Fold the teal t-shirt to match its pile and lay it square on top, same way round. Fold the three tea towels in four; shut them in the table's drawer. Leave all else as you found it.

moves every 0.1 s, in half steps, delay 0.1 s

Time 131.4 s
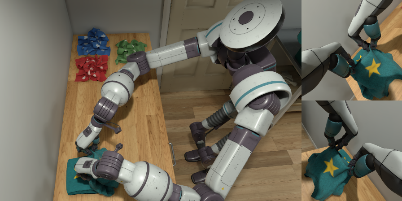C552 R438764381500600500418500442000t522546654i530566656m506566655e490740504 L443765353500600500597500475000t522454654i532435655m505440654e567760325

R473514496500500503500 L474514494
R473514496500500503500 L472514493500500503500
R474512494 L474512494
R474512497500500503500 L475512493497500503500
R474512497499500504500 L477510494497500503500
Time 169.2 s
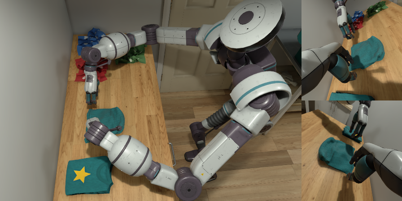C552 R427778470501600499491499400036t521529653i530586655m506587655e507741572 L441778408500600501548501412036t521470653i530414654m506414654e547762344

hold
R503498500500500500500
hold
L498502499
hold
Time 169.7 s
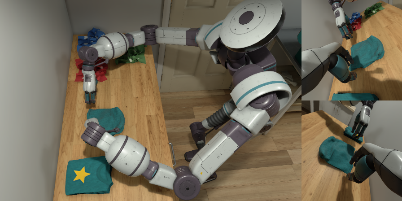C552 R426777471500600500494500400036t521529653i530586655m506587655e506740571 L440777408500600501545500411036t521470653i530414654m506414654e546761344

hold
R500500500 L498498499
R496500499 L496500499 B498500500
R490500497 L491500498 B495500500
R487500497 L487500497 B493500500
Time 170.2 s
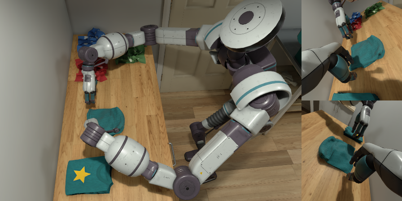C552 R426778471500600500494500400036t521529653i530586655m506587655e506740571 L439778407501600501545500411036t521470653i530414654m506414654e546761344

R484498497 L483496496 B491500500
R480500497 L478498495 B489500500
R474500494 L475500496 B487500500
R472500493 L473500496 B485500500
R469498493 L471500495 B484500500
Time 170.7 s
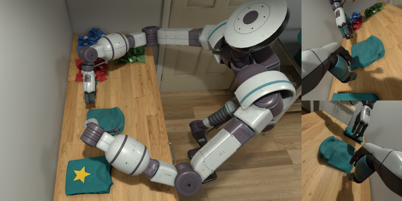C552 R426778471501600499494499400036t521529653i530586655m506587655e508740568 L439778407501600501545500411036t521470653i530414654m506414654e547759347

R469500493 L469498493 B484500500
R469500493 L468498492 B484500500
R468502495 L467500494 B483500500
R467500494 L467502494 B483500500
R469498493 L471498495 B484500500
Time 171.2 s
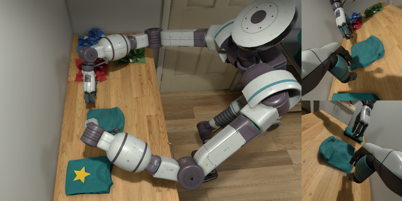C552 R426778471501600499494500400036t521529653i530586655m506587655e513739562 L439778407501600501545500411036t521470653i530414654m506414654e550755353

R474498494 L474498494 B486500500
R477502494 L474500494 B488500500
R477502497 L477500494 B489500500
R480500497 L483502496 B491500500
R485498496 L487502497 B493500500
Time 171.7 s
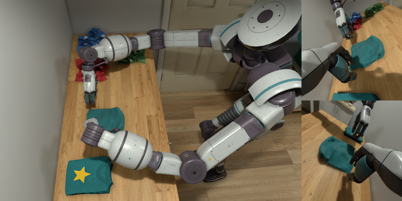C552 R426778471501600499494499400036t521529653i530586655m506587655e516738557 L439778407501600501545500411036t521470653i530414654m506414654e552751358

R491498498 L491498498 B495500500
hold
hold
hold
hold
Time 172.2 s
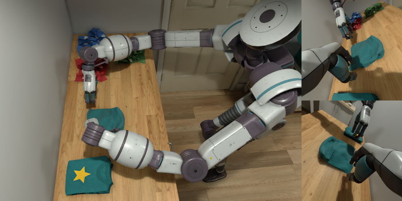C552 R426777471500600500494500400036t521529653i530586655m506587655e518737556 L440777407500600500545500411036t521470653i530414654m506414654e553750360

hold
L500500500
hold
hold
R497506495500514500500 L492506504500488500500
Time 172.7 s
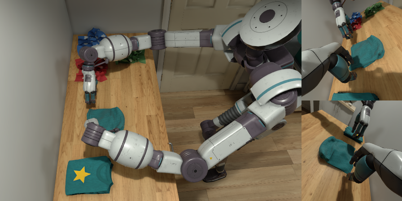C552 R426777471500600500494500400036t521529653i530586655m506587655e518737556 L440778407500600500545500411036t521470653i530414654m506414654e553750360

R495510491500530500500 L485512509500476500500
R493514489500538500500 L483516512500470500500
R490512490499538502500 L483514512500468500500
R492514488499538502500 L483516512500468500500
R493516487500538500500 L481516511499468502500
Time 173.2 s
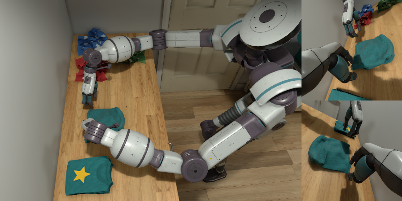C552 R425780469500600499468500405036t521529653i530586655m506587655e520739559 L436780410501600501564500423036t521470653i530414654m506414654e554753360

R493514487502536501500 L480516509499470502500
R492512488500536503500e506502512 L481514511500470503500
R492512488500538503500 L483516512502468501500
R493514489500538500500 L483516512500468500500
R493514487500536500500 L483514512499470502500
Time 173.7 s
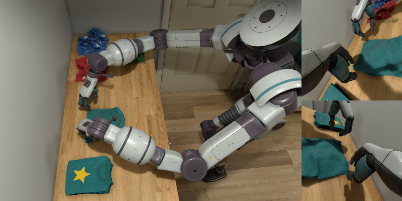C552 R422784466500600500439500421036t521529653i530586655m506587655e521741562 L431785412501600501582500443036t521470653i530414654m506414654e555757363

R492516488499536502500 L481514511499470502500
R492514488500538503500 L481516511499470502500
R493514489502538501500 L481514511499468502500
R493512487502538501500 L483514512499468502500
R492514488500538500500 L483516512500470500500
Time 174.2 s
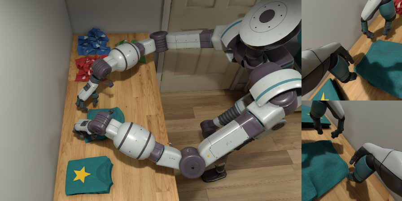C552 R421787463500600500416500445036t521529653i530586655m506587655e522744560 L426788415500600500595500468036t521470653i530414654m506414654e555759367

R492514488500536500500e495506481 L483518512500470500500
R493514489502534501500 L481516511499472502500
R495516493502522501500 L488518508499482502500
R499520494 L496522502
R500524500 L501526498500498500500
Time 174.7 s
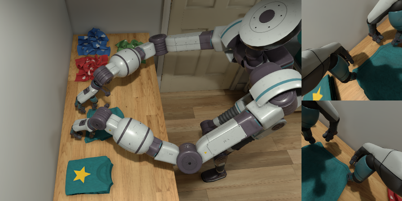C552 R419791460500600500405500469036t521529653i530586655m506587655e521746555 L422792417500600500599500489036t521470653i530414654m506414654e553761373

R501526498 L500524500
R502526501 L500522500
R500522500 L500522500e503502497
R499514502 L500514500
R500504500
